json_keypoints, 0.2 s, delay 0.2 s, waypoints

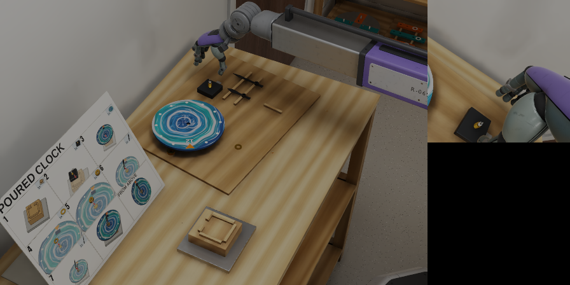R 818 -282 109, 0 0 -100, 94 -34 0, 66, tips 15 7 122, 21 88 123, 4 88 123, -12 89 120, -28 89 104. Base. Camera 390 1247 1369, 18 -69 -70, -96 -26 1
{"arm": {"points": [818.3, -281.9, 229.1, 777.5, -267.4, 109.3, 858.0, -296.3, 108.9], "thumb": [15.1, 7.4, 122.2], "index": [21.1, 88.0, 122.9], "middle": [4.1, 88.0, 123.0], "ring": [-12.4, 88.9, 119.7], "little": [-27.8, 89.3, 104.2]}, "base": [0.0, 0.0, 0.000]}

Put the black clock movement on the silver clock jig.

{"arm": {"points": [820.0, -284.4, 218.8, 778.4, -270.6, 98.9, 860.7, -299.0, 98.8], "thumb": [15.2, 7.0, 122.1], "index": [21.2, 88.3, 123.2], "ring": [-12.5, 89.6, 119.7], "little": [-27.8, 89.3, 104.4]}, "base": [0.1, 0.2, 0.000]}
